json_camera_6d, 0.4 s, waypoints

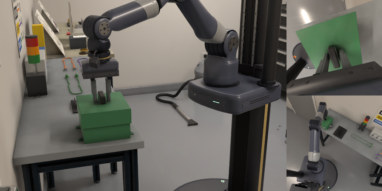R -132 7 1176, 3 95 32, -97 10 -23, 32. Base. Camera 493, -2 -95 -32
{"arm": {"position": [-0.132, 0.007, 1.176], "rotation": [0.248, 0.304, -0.920, -0.968, 0.103, -0.227], "gripper": 0.032}, "base": [0.000, 0.000, 0.000]}

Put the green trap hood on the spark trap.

{"arm": {"position": [-0.134, -0.039, 1.160], "rotation": [0.248, 0.302, -0.920, -0.968, 0.100, -0.228], "gripper": 0.032}, "base": [0.000, 0.000, 0.000]}
